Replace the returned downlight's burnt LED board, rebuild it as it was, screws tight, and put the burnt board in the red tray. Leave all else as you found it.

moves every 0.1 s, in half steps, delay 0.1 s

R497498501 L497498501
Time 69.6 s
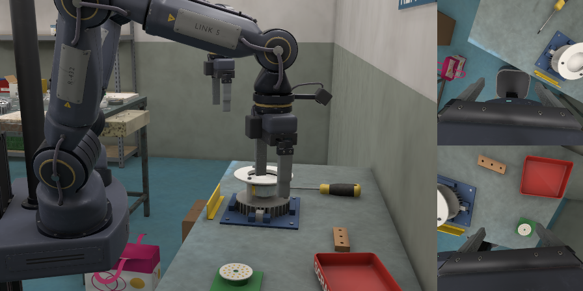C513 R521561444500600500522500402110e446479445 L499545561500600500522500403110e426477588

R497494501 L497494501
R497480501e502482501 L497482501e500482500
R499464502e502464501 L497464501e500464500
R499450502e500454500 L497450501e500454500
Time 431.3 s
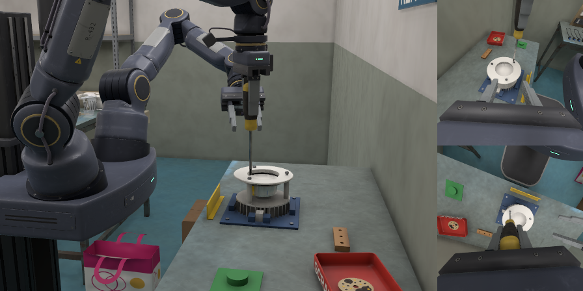C513 R515538495501600501468500595029e454461447 L515554531507557418400500491052e463491634

R497510501500540500500
R498502499500586500500
R498500499501610498500
R498500499501618498500
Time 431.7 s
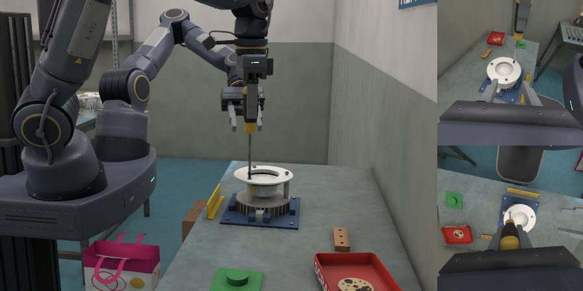C513 R515539495500600500512500599029e454461449 L515554531507557418400500491052e463491634

R498500499501616498500
R499500497501612498500
R499500497501614498500
R499500497501616498500
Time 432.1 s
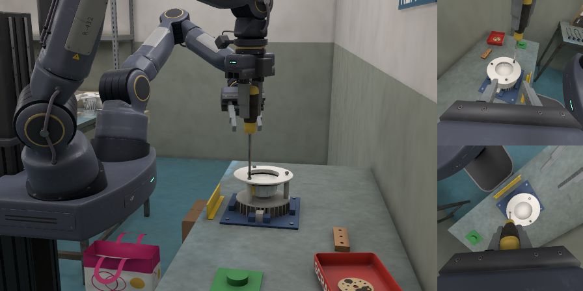C513 R514539495500600500575500566029e452459452 L515554531507557418400500491052e463491634

R498500499500614500500
R498498499500616500500
R498498499498616499500
R498498499499614497500
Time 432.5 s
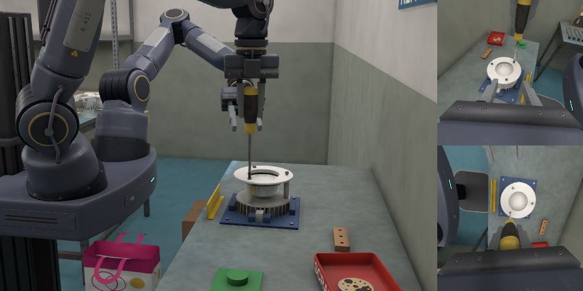C513 R515540495500600500598500479029e450457457 L515554531507557418400500491052e463491634

R498498499499612497500
R499498497501614498500
R499498497500616500500e489494528
R499498497500610500500
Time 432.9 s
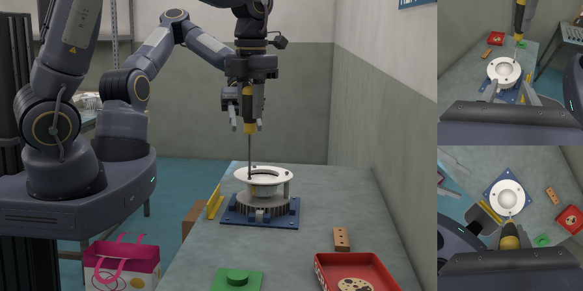C513 R515540495500600500561500421029e449456460 L515554531507557418400500491052e463491634

R496498498499570497500
R497498497499528497500
hold
R499498497500504500500
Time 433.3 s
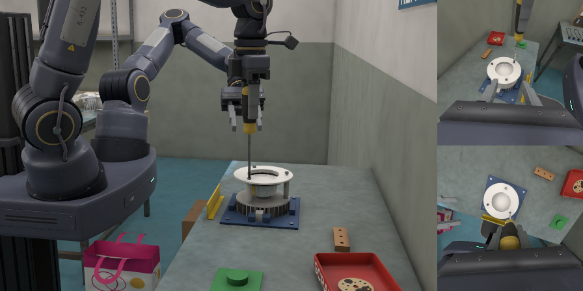C513 R514540495500600500524500403029e447455464 L515554532507557418400500491052e463491634

hold
hold
R498488499
R499478497498496499500
R496472498498458499500
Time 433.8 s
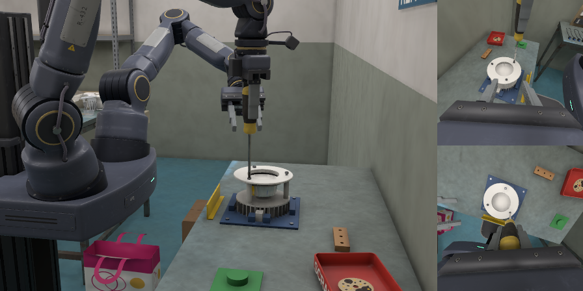C513 R515539495500600500524500403029e447455464 L515554531507557418400500491052e463491634

R494478499498414499500
R495490497500388500500
R497496497499386502500
R499498497499386502500
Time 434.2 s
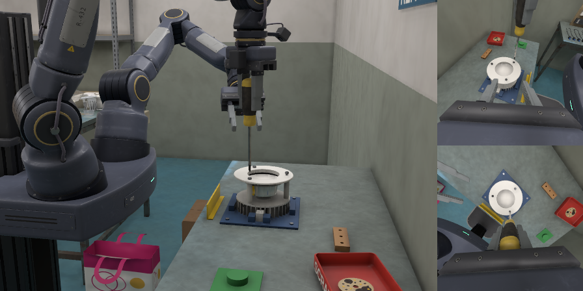C513 R514535495501600499568499427029e447455460 L515554531507557418400500491052e463491634

R498498499500384500500
R496498498500386500500
R496498498500384500500
R498500499500384500500
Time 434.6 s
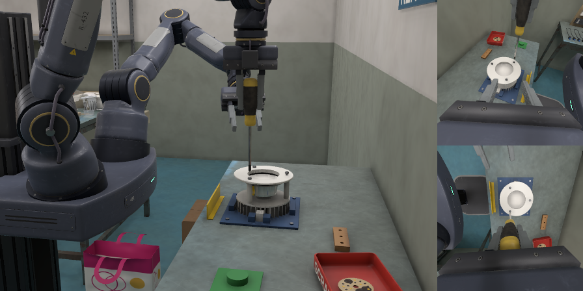C513 R514535495501600499600499500029e449457456 L515554531507557418400500491052e463491634

R498500499500386500500
R498498499500386500500
R498498499500384500500
R498498499500384500500
